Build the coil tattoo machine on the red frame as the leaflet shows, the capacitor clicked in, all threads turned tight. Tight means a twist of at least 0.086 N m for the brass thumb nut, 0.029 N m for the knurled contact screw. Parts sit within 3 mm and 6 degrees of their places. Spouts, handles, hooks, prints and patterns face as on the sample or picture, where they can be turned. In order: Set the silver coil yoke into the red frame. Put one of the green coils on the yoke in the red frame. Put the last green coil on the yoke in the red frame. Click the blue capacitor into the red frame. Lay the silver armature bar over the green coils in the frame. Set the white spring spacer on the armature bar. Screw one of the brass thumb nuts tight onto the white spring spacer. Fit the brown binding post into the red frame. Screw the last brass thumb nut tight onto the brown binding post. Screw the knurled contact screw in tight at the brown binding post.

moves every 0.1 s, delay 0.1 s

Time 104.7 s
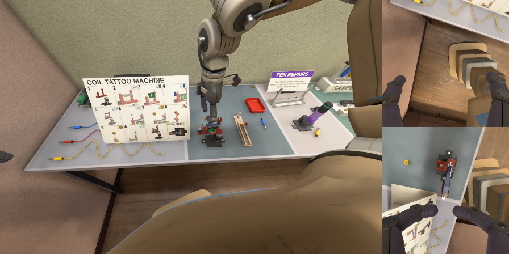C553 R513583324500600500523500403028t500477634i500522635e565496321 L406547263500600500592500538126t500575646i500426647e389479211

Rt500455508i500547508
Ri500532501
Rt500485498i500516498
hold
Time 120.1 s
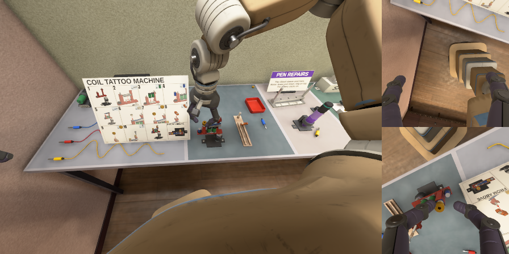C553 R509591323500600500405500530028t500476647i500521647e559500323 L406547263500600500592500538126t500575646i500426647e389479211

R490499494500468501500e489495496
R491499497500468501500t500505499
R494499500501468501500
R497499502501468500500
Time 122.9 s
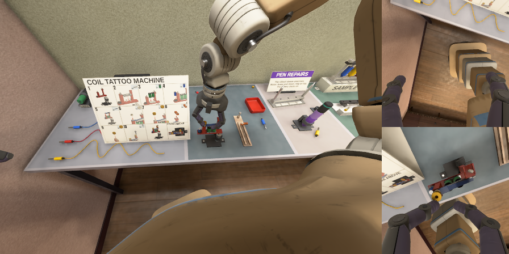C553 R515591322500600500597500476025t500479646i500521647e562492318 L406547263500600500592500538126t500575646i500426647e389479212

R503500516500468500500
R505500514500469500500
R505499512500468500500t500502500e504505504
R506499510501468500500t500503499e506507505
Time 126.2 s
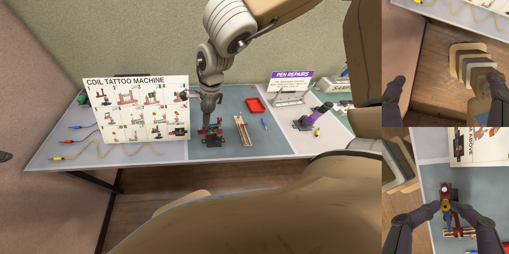C553 R513593324500600500527501596011t500485645i500513646e562496321 L406547263500600500592500538126t500575646i500426647e389479211

R500498499500559500500i500485494e499504503
R500498499500558500500
R501499499500559500500
R501499499500559500500
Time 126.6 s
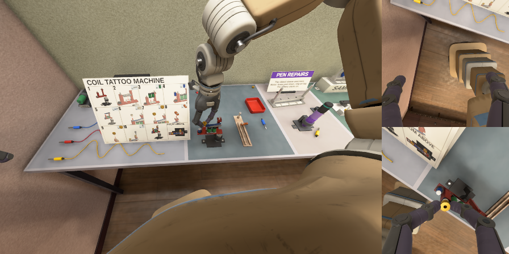C553 R513593324500600500590500545011t500486645i500514646e562498322 L406547263500600500592500538126t500575646i500426647e389479211

R501499499500559500500e499505502
R501499499500560500500
R500498499500559500500
R501498499500560500500
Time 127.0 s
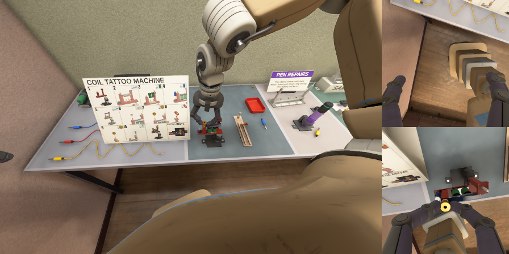C553 R513593324499600500593500463011t500486645i500514646e563500324 L406547263500600500592500538126t500575646i500426647e389479211

R501499499500559500500
R501499499500559500500e499504502
R500499499500559500500
R501499499500558500500
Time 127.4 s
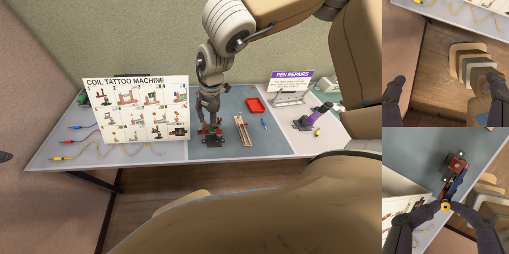C553 R513593324500600500536500407011t500486645i500514646e563502325 L406547263500600500592500538126t500575646i500426647e389479211

R501499499500560500500
R501498499500559500500e499504502
R500499499500560500500e497496498
R501499499500560500500
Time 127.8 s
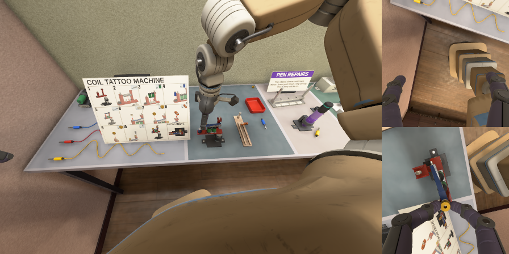C553 R513593324500600500454500411011t500486645i500514646e563503325 L406547263500600500592500538126t500575646i500426647e389479211

R501498499500559500500e500502501
R501498500499559501500
R501499499500559501500e500499499
R501499499500560500500e497494497
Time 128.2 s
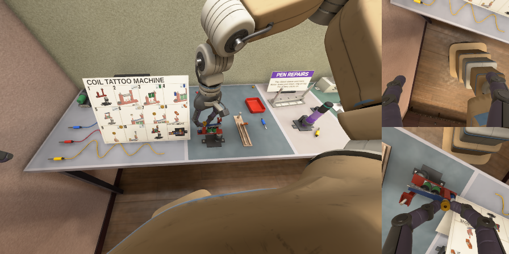C553 R513593324500600500403499474011t500486645i500514646e564504325 L406547263500600500592500538126t500575646i500426647e389479211

R501498499500559500500
R501498499500555500500
R501499499500535500500
R501499499500515500500
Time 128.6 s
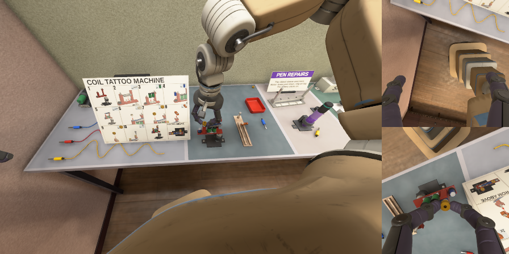C553 R513593324500600500413500550011t500486645i500514646e563504326 L406547263500600500592500538126t500575646i500426647e389479211

hold
hold
R501499499500498500500t500507498i500488496
R501499499500497500500t500502499i500496499
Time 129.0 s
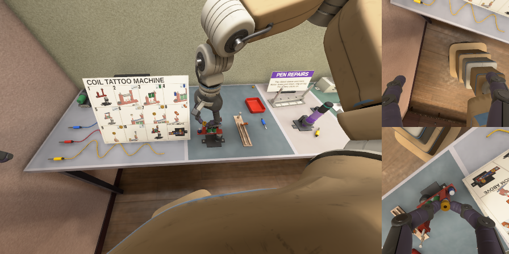C553 R513593324500600500417500555011t500486645i500514646e563504326 L406547263500600500592500538126t500575646i500426647e389479211

R501498499500495500500t500499500i500501500
R501498499500491500500t500497500i500503500
R501499499500474500500t500496500i500504500e499496498
R501499499500456500500
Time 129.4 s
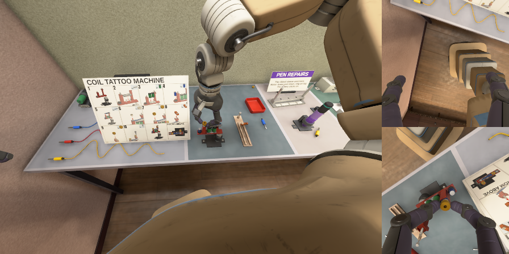C553 R513593324500600500411500546017t500483646i500516647e563504325 L406547263500600500592500538126t500575646i500426647e389479211

R500499499500446500500t500498500i500503500
R500499499500445500500t500498500e498495498
R501499500500445500500i500502500
R501499499500445500500
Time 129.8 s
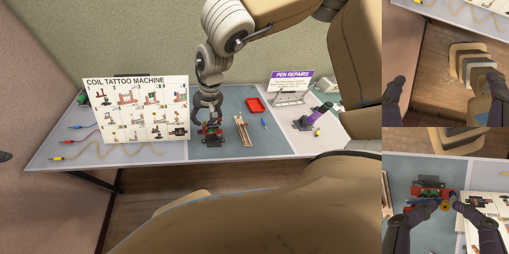C553 R513593324500600500404500474023t500480646i500519647e563501324 L406547263500600500592500538126t500575646i500426647e389479211

R501499499500443500500e499495497
R501499499500443500500
R501498499500444500500
R501498499500444500500e498494497
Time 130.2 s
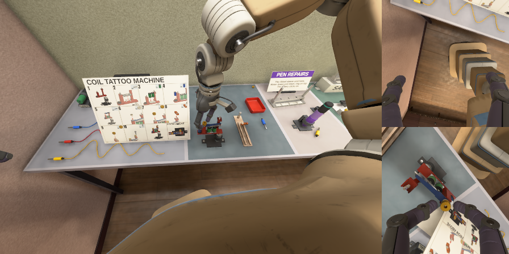C553 R513593324500600500451500413025t500479646i500520647e562499323 L406546263500600500592500538126t500575646i500426647e389479211

R501499499500444500500
R500499499500444500500
R501499499500445500500e498494497
R501499500500443501500
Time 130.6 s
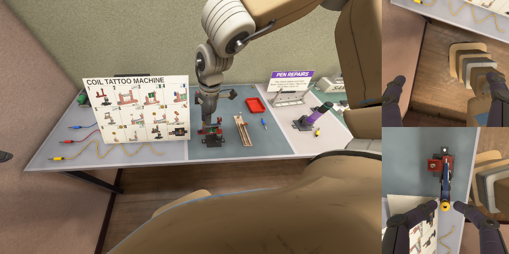C553 R513593324500600500527500404025t500479646i500520647e561497322 L406547263500600500592500538126t500575646i500426647e389479211

R501499499500443501500
R501499499500444500500
R501498499501444500500e496493495
R501498499501444500500
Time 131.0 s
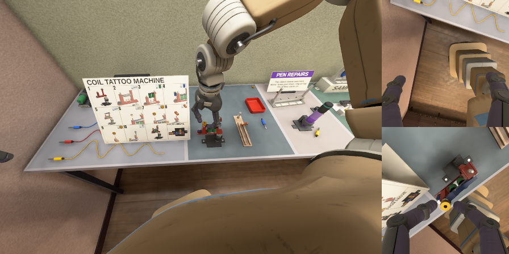C553 R513593324500600500588500453025t500479646i500520647e561495320 L406547263500600500592500538126t500575646i500426647e389479211

R501499499500444500500
R501499499500444500500
R501499500500444500500e500502501
R501499499500444500500
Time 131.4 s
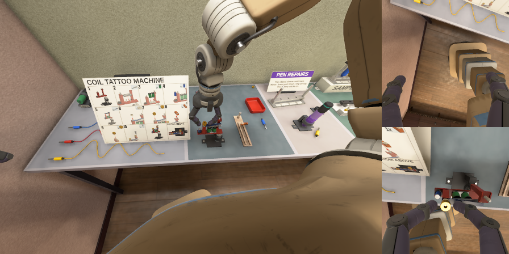C553 R513593324500600500596500529025t500479646i500520647e560494319 L406547263500600500592500538126t500575646i500426647e389479211

R501499499500443500500
R501498499500444500500
R501499499500443500500e500502502
R501499499500444500500
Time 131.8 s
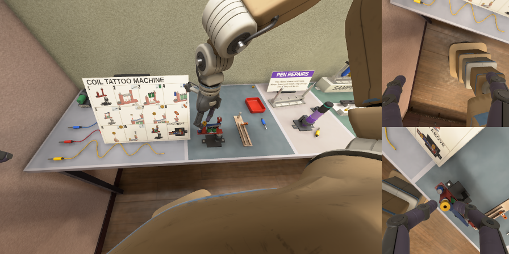C553 R513593324500600500546500589025t500479646i500520647e560493319 L406546263500600500592500538126t500575646i500426647e389479211

R501499499500445500500
R501499499500448500500
R500499499500465500500
hold
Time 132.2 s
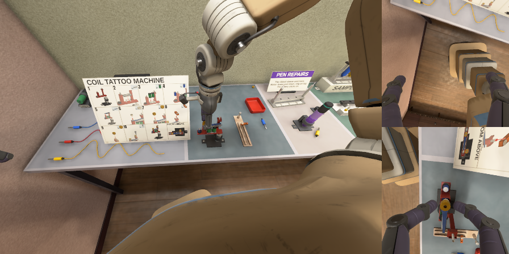C553 R513593324500600500473500596025t500479646i500520647e560493319 L406547263500600500592500538126t500575646i500426647e389479211

hold
hold
Rt500504500i500495500
R502499499
R502499499500501500500t500504501i500495500
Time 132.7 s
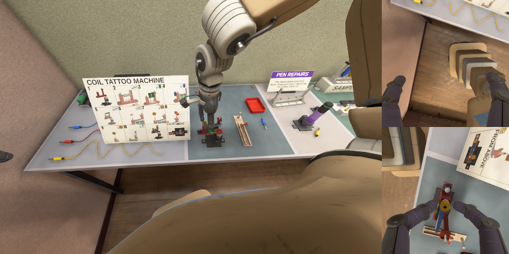C553 R513593324500600500469500595021t500481646i500518647e560493319 L406547263500600500592500538126t500575646i500426647e389479211

R501499499500502500500t500504501i500495500
R501499499500503500500t500505500i500495500
R501499499500508500500t500501499i500499499
R501499499500526501500t500512495i500483492
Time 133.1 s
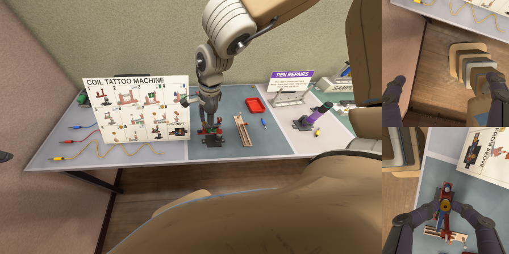C553 R513593324500600500472500596013t500485647i500515647e560493319 L406547263500600500592500538126t500575646i500426647e389479211

R501499499500546501500t500522488i500468481e502504503
R501499499500557500500t500530483i500459472
R501498499500559500500
R501498499500560500500t500528484i500460474
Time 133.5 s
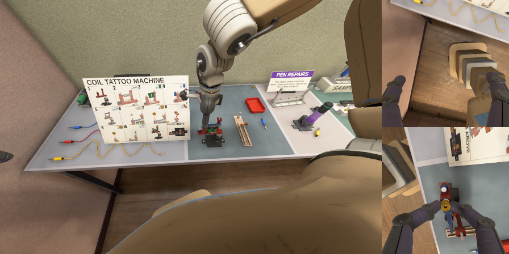C553 R513593324500600500534500594009t500487645i500513646e561495320 L406547263500600500592500538126t500575646i500426647e389479211

R501498499500556500500
R501498500500536500500
R501498500500515500500
hold
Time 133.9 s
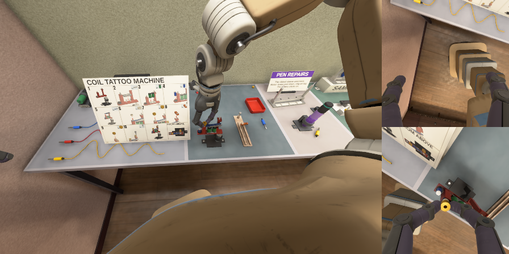C553 R513593324500600500583500556009t500487645i500513646e562497322 L406547263500600500592500538126t500575646i500426647e389479211

R501498499
hold
R501498499500503500500
R501498499500523500500e499499499
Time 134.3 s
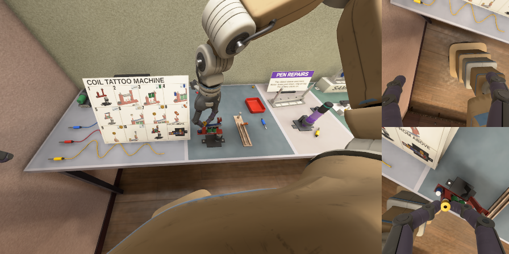C553 R513593324500600500585500553009t500487645i500513646e562497322 L406547263500600500592500538126t500575646i500426647e389479211

R501498499500544500500
R501498499501556500500
R501498499500559500500
R501498499500560500500
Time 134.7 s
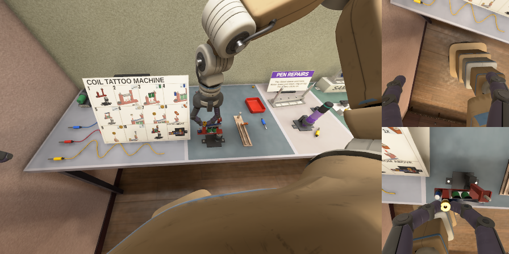C553 R513593324500600500599500487009t500487645i500513646e562498322 L406546263500600500592500538126t500575646i500426647e389479211

R501498499500557500500e501504503
R501498499500537500500
hold
hold
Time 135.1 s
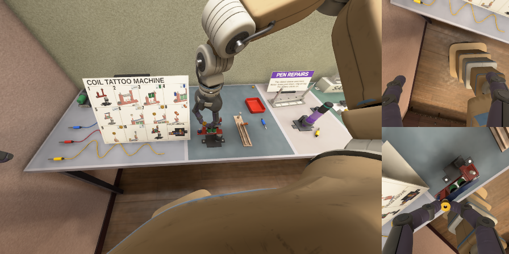C553 R513593324500600500578500438009t500487645i500513646e562500323 L406547263500600500592500538126t500575646i500426647e389479211

hold
R501498499500523500500
R501498499500547500500
R501498499500558500500
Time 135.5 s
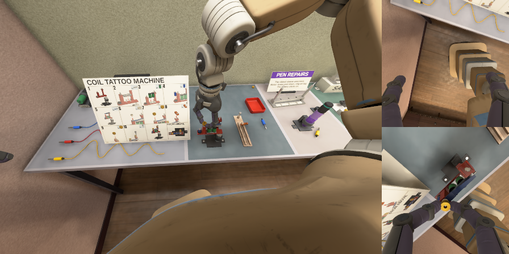C553 R513593324500600500556500417009t500487645i500513646e563501324 L406547263500600500592500538126t500575646i500426647e389479211

R501498499500556500500e499503501
R501498499500537500500
hold
hold
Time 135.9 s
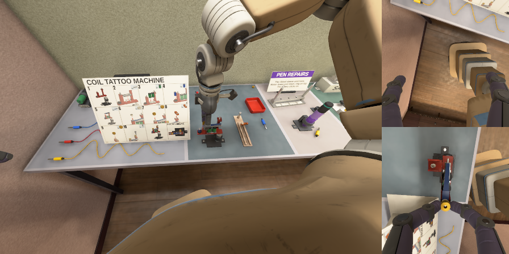C553 R513593324500600500506500400010t500487645i500513646e563502324 L406547263500600500592500538126t500575646i500426647e389479211

hold
R501498499500524500500
R501498499500543500500
R502498499500535500500
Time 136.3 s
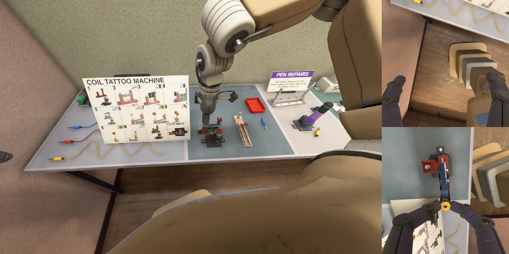C553 R513593324500600500477500403009t500487645i500513646e563503325 L406547263500600500592500538126t500575646i500426647e389479211

R502498499500514500500
hold
R501498499
R501498499500504500500
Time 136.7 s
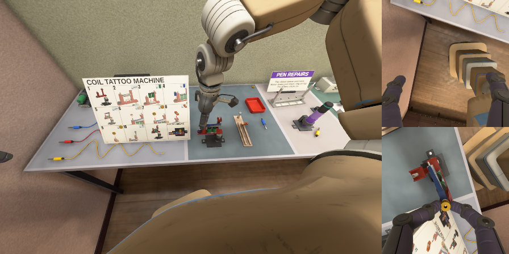C553 R513593324500600500466500406009t500487645i500513646e563503325 L406547263500600500592500538126t500575646i500426647e389479211

R501498499500524500500
R501498499500541500500
R501498499500534500500
R501498499500514500500
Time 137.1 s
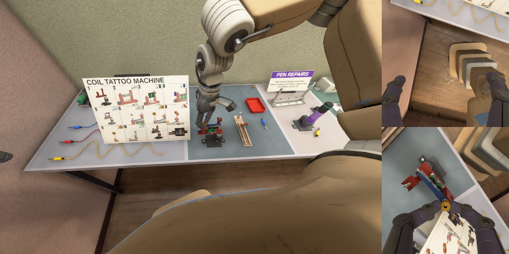C553 R513593324500600500432500426009t500487645i500513646e563505326 L406547263500600500592500538126t500575646i500426647e389479211

hold
hold
R501498499500524500500e498491496
R501498499500543500500
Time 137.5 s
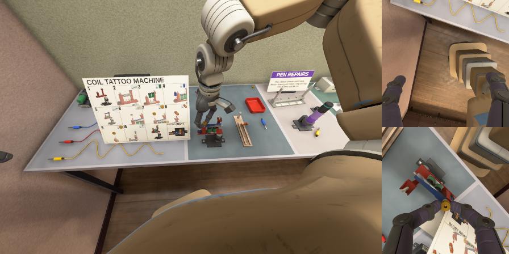C553 R513593324500600499424500435009t500487645i500513646e563504325 L406547263500600500592500538126t500575646i500426647e389479211

R501498499501536500500
R501498499500516500500
R501498499500504500500
hold
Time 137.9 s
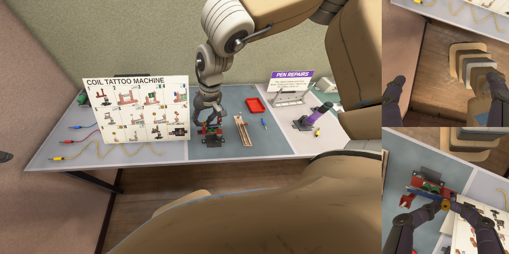C553 R513593325500600500407500463009t500487645i500513646e563504325 L406547263500600500592500538126t500575646i500426647e389479211

R502498497500504500500
R502498497500523500500e500500500
R502498497500541500500
R502498496500534500500
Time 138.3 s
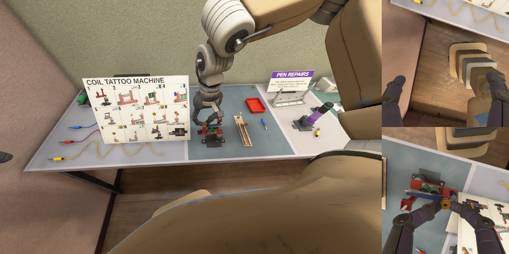C553 R513593325500600501400500490008t500487645i500512645e563504325 L406547263500600500592500538126t500575646i500426647e389479210

R501498495499515500500
R501498493
hold
Rt500520489i500470482
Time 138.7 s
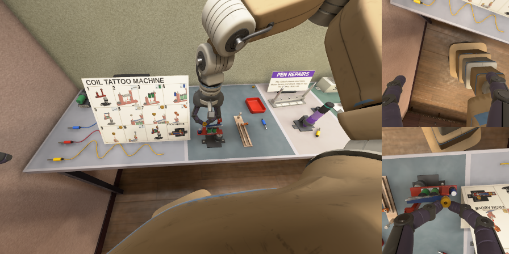C554 R513593325500600501400500504006t500489645i500511645e564504325 L406546262500600500592500538126t500575646i500426647e389479209

Rt500507497i500489495
Rt500499500i500501500
Rt500497500i500502500
Rt500496500i500503500
Rt500494500i500505500
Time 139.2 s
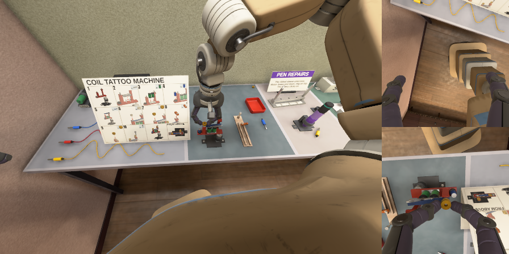C553 R513593324500600500400500504014t500485645i500516646e564504325 L406546263500600500592500538126t500575646i500426647e389479210

Rt500493500i500505500
Rt500496500
hold
hold
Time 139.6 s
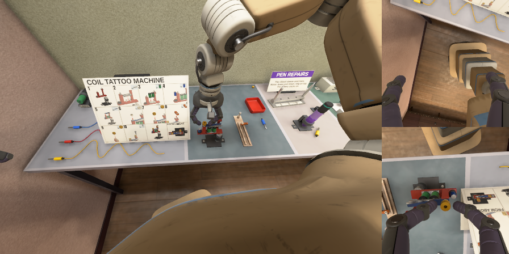C553 R513593324500600500400500504026t500478645i500521646e563504326 L406547263500600500592500538126t500575646i500426647e389479211

R501490499t500493500i500507500
R502481499t500490500i500510500e503484492
R507469502500499500500e508474486
R514465505500498500500e516475485
